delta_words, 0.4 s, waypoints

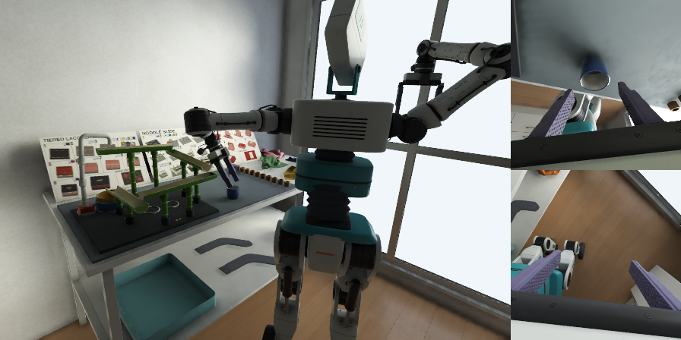R 687 61 1138, 0 100 0, 97 0 -26, 128. L -90 395 1142, 48 87 -12, 26 0 97, 82. Base. Camera 1285, 1 28 96, 100 -3 0

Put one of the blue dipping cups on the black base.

R right 0 L right 1 down 42 tipaway 0 B500500500
